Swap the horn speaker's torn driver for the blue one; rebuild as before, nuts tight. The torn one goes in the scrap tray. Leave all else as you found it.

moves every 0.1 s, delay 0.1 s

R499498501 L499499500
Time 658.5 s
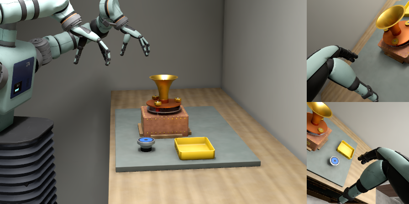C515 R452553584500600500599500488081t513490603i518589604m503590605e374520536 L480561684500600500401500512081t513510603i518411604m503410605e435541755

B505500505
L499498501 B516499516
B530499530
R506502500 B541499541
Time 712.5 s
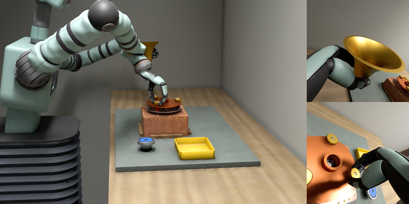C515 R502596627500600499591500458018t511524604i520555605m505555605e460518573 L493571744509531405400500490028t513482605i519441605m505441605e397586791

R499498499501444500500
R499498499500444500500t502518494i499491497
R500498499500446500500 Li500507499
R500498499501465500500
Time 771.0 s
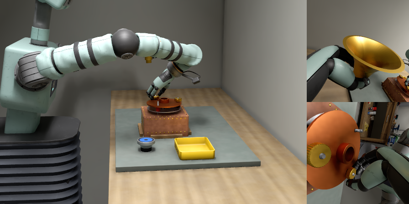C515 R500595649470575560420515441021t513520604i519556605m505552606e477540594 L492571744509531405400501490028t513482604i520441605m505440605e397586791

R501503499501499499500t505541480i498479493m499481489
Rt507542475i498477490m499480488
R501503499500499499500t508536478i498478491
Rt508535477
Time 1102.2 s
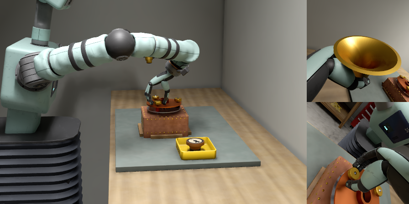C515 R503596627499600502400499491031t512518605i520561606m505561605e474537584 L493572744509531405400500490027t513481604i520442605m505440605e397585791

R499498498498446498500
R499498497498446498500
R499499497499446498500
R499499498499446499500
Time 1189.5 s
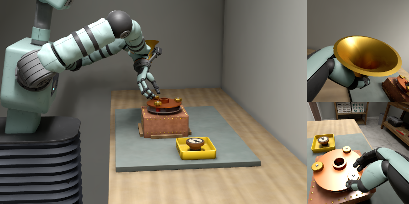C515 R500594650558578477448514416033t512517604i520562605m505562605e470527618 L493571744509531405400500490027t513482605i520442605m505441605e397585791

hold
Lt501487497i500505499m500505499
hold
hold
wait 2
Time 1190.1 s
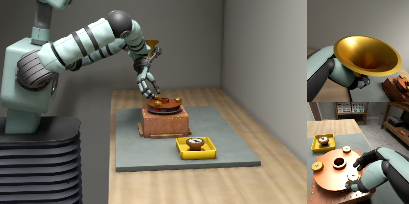C515 R500594650558578477448514415033t512516604i520562605m505562605e470527618 L493571744509531405400500490027t513481605i520442605m506440605e397585791

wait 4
R499499500
hold
hold
hold
R501491497501495501500
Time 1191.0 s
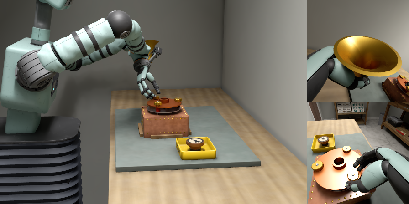C515 R500594650558578477448514415033t512516604i520562605m505562605e470527618 L493571744509531405400500490027t513481605i520442605m506440605e397585791

R505485494501488503500e498491487
R516485488501478505500
R527490482501469507500
R534496479501463508500
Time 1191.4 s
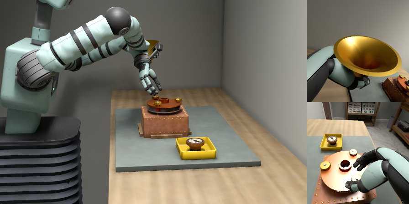C515 R505589648557582493471513405033t512516604i520562605m505562605e469522607 L493571744509531405400501490027t513481605i520442605m506440605e397585791

R536501479500461508500
R528505483498468507500
R518507488498477505500
R509505494499487502500
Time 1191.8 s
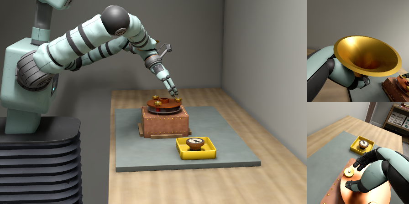C515 R519591641544588518520510403033t512516604i520562605m505562605e469523592 L493571744509531405400500490027t513481605i520442605m506440605e397585791

hold
hold
hold
R499503498
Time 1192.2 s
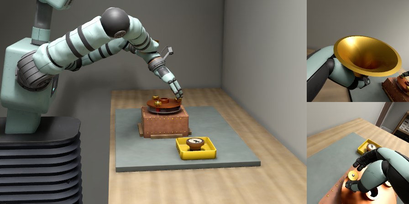C515 R520592640541589521527510404033t512516604i520562605m505562605e469524591 L493571744509531405400500490027t513481605i520442605m506440605e397585791

R499508497
R499509497
R499508498t501504500i500498500m500497500
R499504499501501500500t501506500i500496500m500495500
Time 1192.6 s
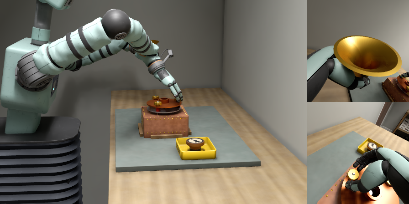C515 R520596640542589521527510404033t512516604i520562605m506562605e470526591 L493571744509531405400500490027t513481605i520442605m506440605e397585791

Ri500496500
Rt500505500i500496500m499496501
R500502500500501501500t500504500i500496500m499497501
Rt500499500i500496500m499497501
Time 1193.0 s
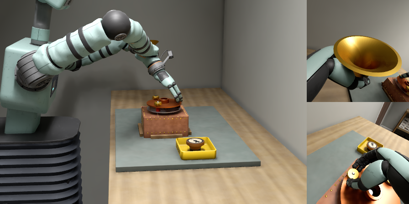C515 R520596640542588521526510404023t513522605i520557605m506558604e470526591 L493571744509531405400501490027t513481605i520442605m506440605e397585791

R499502500501501500500i501500500m499497501
R499502500501501500500t501510498i500496499m499498500
Rt503528490i498487496m499490496
R499502500500501500500t505541478i497480492m499482492
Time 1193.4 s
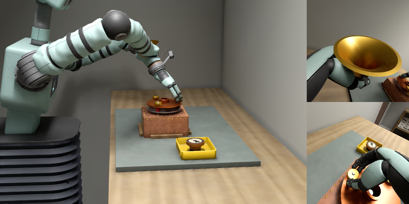C515 R520596640542589520524510404021t513523604i520555605m506556604e470526592 L493571744509531405400500490027t513481605i520442605m506440605e397585791

Rt506542474i497478490m499480490
R499501499501501500500t506542474i496477490 Lt502487497m499506498
R499501499501501500500i494478490m499480491
Ri492488495m501479491
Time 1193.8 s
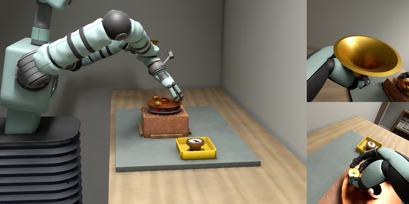C515 R520596640543588520523510403012t512527604i526547603m503555603e471526592 L493571744509531405400501490027t513481605i520442605m505440605e397585791

R500502498501502501500i492488494
R500502497501506501500m505485493
R500503496500510501500t505536476i492483492m505483492
R501503496500511501500
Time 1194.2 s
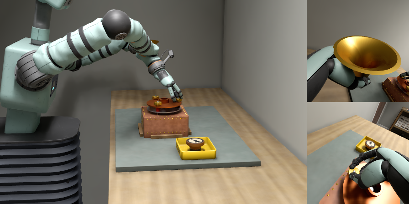C515 R520596641543588517517511402006t517534601i527551604m502554604e471526595 L492571744509531405400501490027t514481605i520442605m505440605e397585791

R503503495500511500500t502531478i490483492
R503502495500511500500
R503502495500511500500
R503502495500512500500
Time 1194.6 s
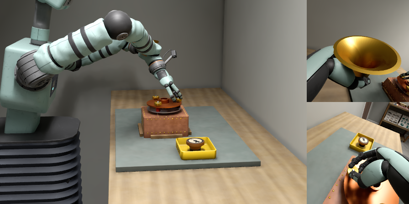C515 R519596641545589511502511401006t517535601i528551604m504555604e472527599 L492571744509531405400501490027t514481605i520442605m505440605e397585791

R503502495499512500500
R502502495499511500500
R502502494499511500500
R502502494500512500500
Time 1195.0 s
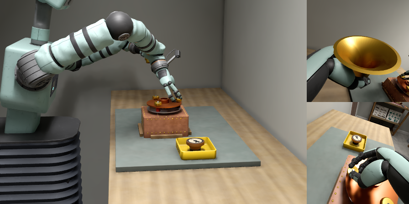C515 R520596641546588503486511402006t517535601i528551604m504555604e472528603 L493572744509531405400501490027t514481605i520442605m505440605e397585791

R502502494500512500500 Lt500487497
R502502494499512501500
R501502494499512501500
R501502494499512500500
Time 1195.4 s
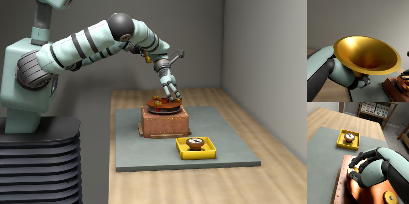C515 R520596642546589496469511405006t517535601i528551604m504555604e473529607 L493572744509531405400501490027t513481605i520442605m505440605e397585791

R501502494499511500500
R500502493500511500500
R500502493500511501500
R500502493499508501500
